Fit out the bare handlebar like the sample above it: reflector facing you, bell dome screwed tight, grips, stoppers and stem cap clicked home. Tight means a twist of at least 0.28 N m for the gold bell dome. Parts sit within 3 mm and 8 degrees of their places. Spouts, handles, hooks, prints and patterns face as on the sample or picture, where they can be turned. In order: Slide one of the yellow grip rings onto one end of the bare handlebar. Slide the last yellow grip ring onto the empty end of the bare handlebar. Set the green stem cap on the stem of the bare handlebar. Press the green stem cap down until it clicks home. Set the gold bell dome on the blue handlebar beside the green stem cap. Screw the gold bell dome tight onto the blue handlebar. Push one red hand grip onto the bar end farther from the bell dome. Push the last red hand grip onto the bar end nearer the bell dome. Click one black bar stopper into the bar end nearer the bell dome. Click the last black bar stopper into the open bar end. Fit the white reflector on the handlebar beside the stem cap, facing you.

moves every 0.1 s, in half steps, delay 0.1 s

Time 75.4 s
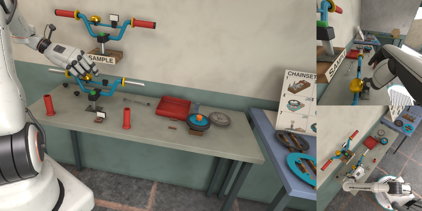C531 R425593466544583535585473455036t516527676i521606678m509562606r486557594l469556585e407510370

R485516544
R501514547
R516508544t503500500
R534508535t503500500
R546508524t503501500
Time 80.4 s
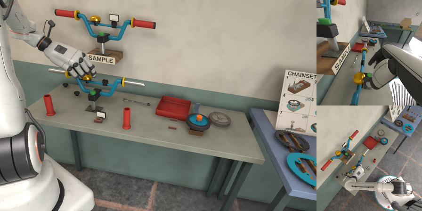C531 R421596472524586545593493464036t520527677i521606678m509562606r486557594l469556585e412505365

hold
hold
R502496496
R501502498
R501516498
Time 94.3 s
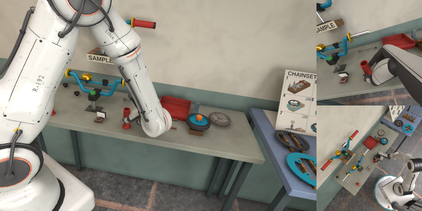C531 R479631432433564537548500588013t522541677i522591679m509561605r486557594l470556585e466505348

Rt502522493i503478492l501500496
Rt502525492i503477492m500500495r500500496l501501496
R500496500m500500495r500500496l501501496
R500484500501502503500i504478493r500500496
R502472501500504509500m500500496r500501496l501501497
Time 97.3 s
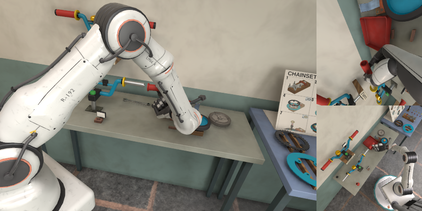C531 R512604462446463575511586550012t521543676i522590678m509564589r486561579l469559572e484521359

R482498504499500506500
hold
R494498499500498500500
hold
hold
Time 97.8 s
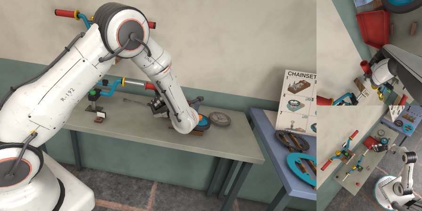C531 R510604463446462575508587549012t521543676i522590678m509564589r486561579l469559572e483521359

R496498500
R490496502502498501500
R487496503
R490498502
R488498501
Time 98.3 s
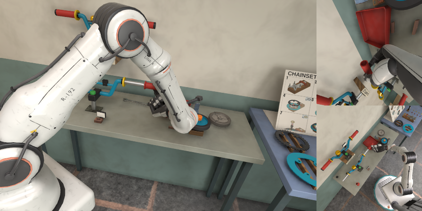C531 R508604463446461574507586550012t521543676i522590678m509564589r486561579l469559572e483521360

R485498499
R489498499t504523493
hold
hold
R477498502t504528491i504473491
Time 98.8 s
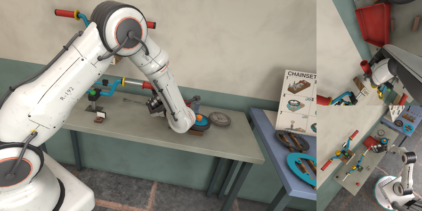C531 R506604464446461575507586550012t522543676i522589678m509564589r486561579l469559572e482520360

R455498504t505535487i506466487
R443498507t505536487i506465486
R442498509i506464485
R442498509
R443498507
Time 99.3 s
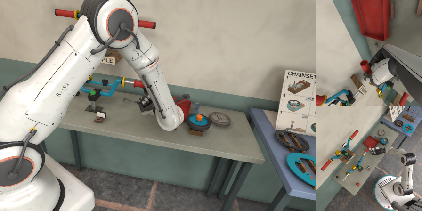C531 R492604466446461575507586550011t522544676i524590678m509564589r486561579l469559572e475516362

R454498506
R463498506
R473496504
R477496502
R479498503
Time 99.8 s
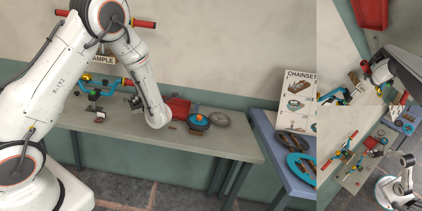C531 R483604467446461575507586550011t523544676i525590678m509564589r486561579l469559572e472514362

R479498503
R476498503
R471498503498498499500
R473498504t501535487i503463485
R475496505
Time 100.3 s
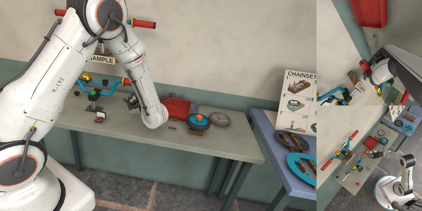C531 R481604467447461576507586550011t525545676i523590678m509564589r486561579l469559572e470513362

hold
hold
R485498503t500529490i506469489
R495498502t499525492i505472491
R503496499t499523493i504475492
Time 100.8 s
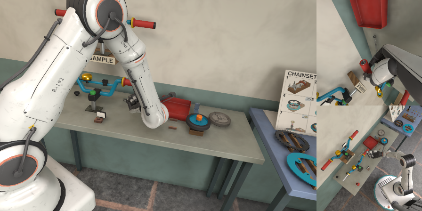C531 R482604467447461575507586550011t525544676i522590678m509564589r486561579l469559572e470513362

R509496500t499521494i502477493
R507498499t500519494i503478493
Rt501518495i503479494
R503498499t502518495i503480494
Rt502517495i503481494
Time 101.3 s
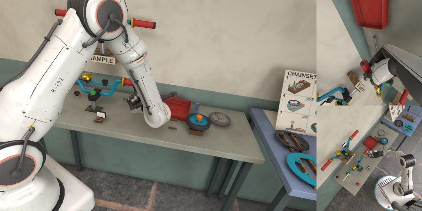C531 R482604467445462575506587549012t522544676i521590678m509564589r486561579l469559572e471514362

R501498498
R494498499t503517495i503482494
R487498500t502513497i502486496
Rt500504499i501495499
R494498499t499499500i500501500
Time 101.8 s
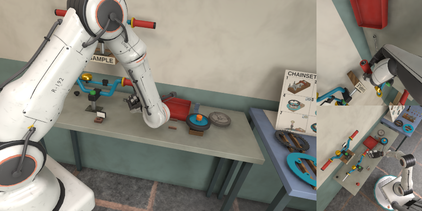C531 R482604467446462575507587549012t524543676i522590678m509564589r486561579l469559572e471513362

R498498499t499499500i500501500
R501498498t499498500i500502500
R501498498t499498500i500502500
Rt499495500i500505500m500499502r500499502l500499502
Rm500500503
Rt499497500i500502500m500498512r500497508l501497507
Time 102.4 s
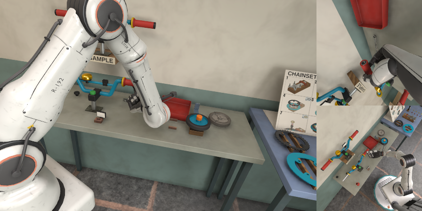C531 R482604467446462575507587549020t522539676i522595678m509563590r486561580l469559573e471514362

Rm500499513r500498505l501499504
Rr500498509l501498508
Rm499499504r500499507l501499506
Rm499500503r500499506
R500498496
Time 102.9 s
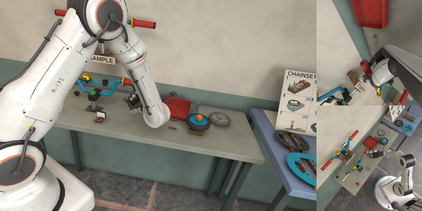C531 R482604467446462575507587549021t522537676i522597678m509561603r486557592l470556583e471514362

Rr500500501l500500501
Rr500500501
hold
R505502489
R518512473
R527518460501500498500
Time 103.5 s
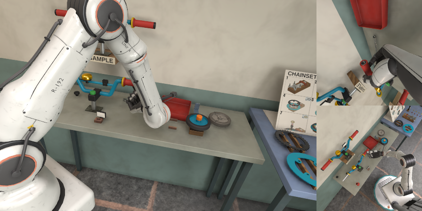C531 R482604466446462575507587549021t522537676i522597678m509561605r486557594l469556584e471514362

R525516459501500494500
R514512464503498486500t500497500i500502500
R492506476504494475500
R473500486505488469500
R460496491506484467500i499501500
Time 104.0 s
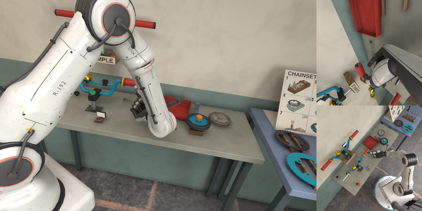C531 R487608457440467573515585551024t521535676i522598678m509562605r486557594l469556584e475514359

R449496494506484467500
R444494496506482470500
R440492499506480470500
R440490499508480471500
R438492498508478471500
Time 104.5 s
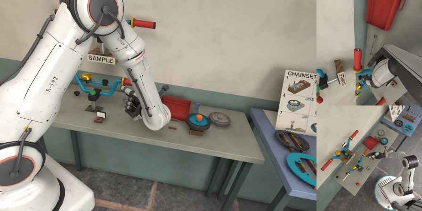C531 R470608455420486559532573560025t521534676i522599678m509562605r486557594l469556584e467509357

R437492497507478472500
R436492499509478473500
R434492498511476474500
R435492496511476474500
R437492497511476474500
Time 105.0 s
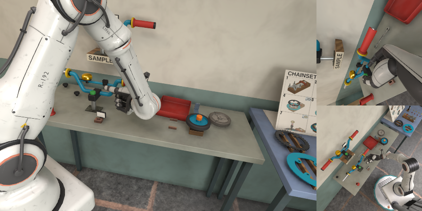C531 R452608454408504540535558573025t521534676i522599678m509562605r486557594l469556584e458505357

R437492497513476475500
R435492496513476475500
R434492493514476476500
R434492493514476476500
R437494493514476476500
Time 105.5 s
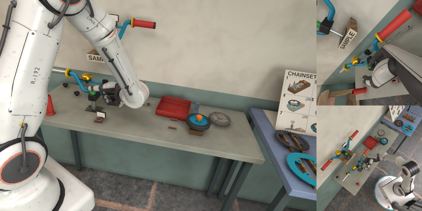C531 R436607452405521522529543585025t521534676i522599678m509562605r486557594l469556584e452502355

R437494493516476477500
R437496493515474479500
R437496493515474479500
R438498493517476480500
R438498493517476480500
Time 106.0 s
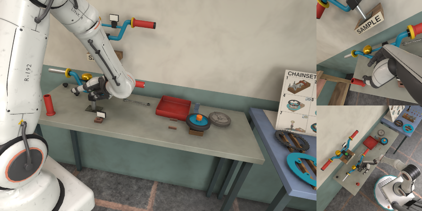C531 R419607450408540504515525596025t521534676i522599678m509562605r486557594l469556584e445500354

R437504495516474481500
R437506497518474482500
R437512500517474484500
R436516501517476484500
R445518501513480487500
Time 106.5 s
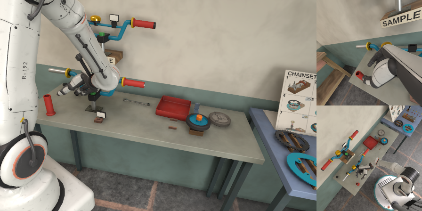C531 R400611448419558489491506599025t521534676i522599678m509562605r486557594l469556584e438500356

R456514502513484488500
R470510501508488493500
hold
R499500497
hold
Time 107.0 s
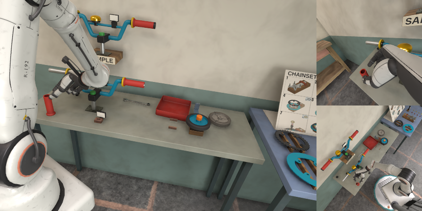C531 R391614448425564485480500598025t521534676i522599678m509562605r486557594l469556584e436501358

hold
R495512497
R488528496
R484536496
R484536496
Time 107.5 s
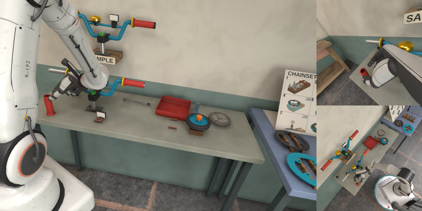C531 R390617448425564485480500598025t521534676i522599678m509562605r486557594l469556584e436502360

R485536495
R485534495t500502500i500497500
R485534495t500504500i500494500
R485530495t500504500
R491518495t500504500i500494499
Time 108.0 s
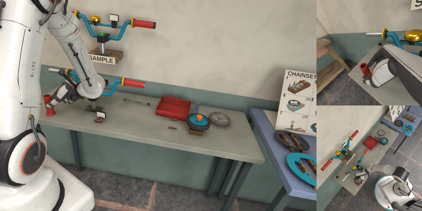C531 R385628448425564485480500598022t522536676i522597678m509562605r486557594l469556584e436505368

Rt500503501i500494500
Rt500503500
Rt500504500i500496500
Rt500501500i500498500
Rt500509498i501490497m500500499r500500498l501500499
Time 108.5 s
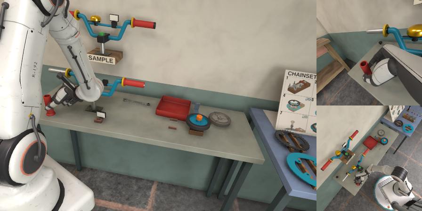C531 R384630447425564485480500598014t522540677i522590679m509562605r486557594l469556584e436506370

Rt501519495i502481494m500500495r500500496l501501496
Rt502526492i504475491r500500496
R501496498m500500495r500500496l501501496
R501486498m500500496r500500496l501501497
R501474498i503476491m500500496r500500496l501501497
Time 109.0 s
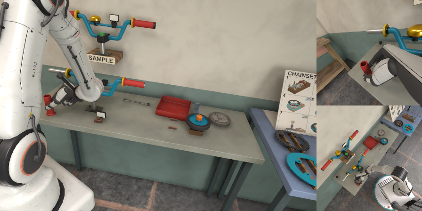C531 R384630447425564485480500598012t521542676i523588678m509562600r486557589l470557580e435506369

R497472496499494497500m500500496r500501496l500501497
R493478496496488496500m500500496r499501496l500500497
R486480497492482494500i504476492m500500496r499501496l500501497
R480480495488478492500m500500496r499501496l500501497
R475478492488478489500m500500496l500501497
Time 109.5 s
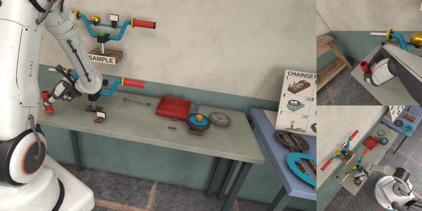C531 R382624446429566475471505596012t521542676i522588678m509562593r486558583l470558575e434504366

R471476490489476486500
R468474488488474483500m500502498r500502499
R465472489488474478500
R464472495490476475500
R464472500494476472500r500502499
